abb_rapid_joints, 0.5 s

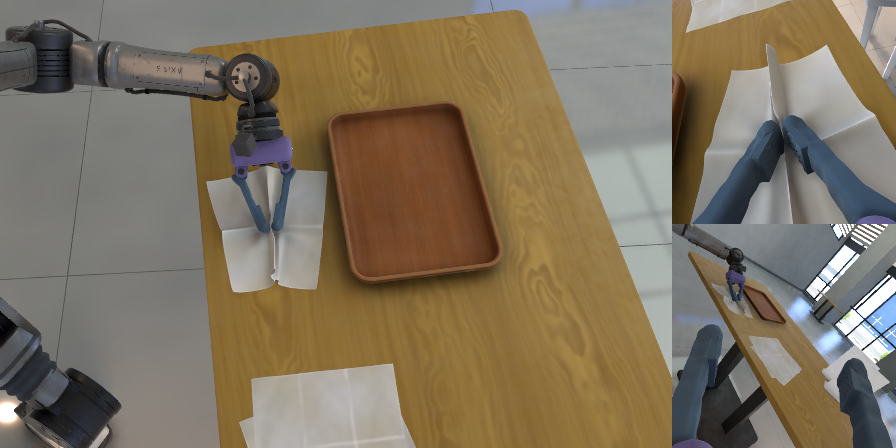R joints 24 31 -6 112 -67 75 -72, 440 -141 1023, 4 100 -7, 91 -1 40, 100. L joints -30 40 41 97 -79 77 -76, 344 508 768, 57 -59 -58, -72 -69 0, 2. Torso joints 162. Camera 787 62 1769, -31 42 -85, 81 59 0
T_ROB_R: MoveAbsJ [24.3,31.0,-6.0,112.0,-67.1,74.9,-71.8], vmax, fine, tool0;
T_ROB_R: g_MoveTo 100.0;
T_ROB_L: MoveAbsJ [-30.1,40.2,40.8,96.9,-78.8,76.7,-75.6], vmax, fine, tool0;
T_ROB_L: g_MoveTo 1.7;
Set_torso [162.2];

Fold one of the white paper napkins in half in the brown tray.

T_ROB_L: MoveAbsJ [-32.0,42.5,45.4,101.3,-77.0,78.6,-69.9], vmax, fine, tool0;
T_ROB_L: g_MoveTo 4.5;
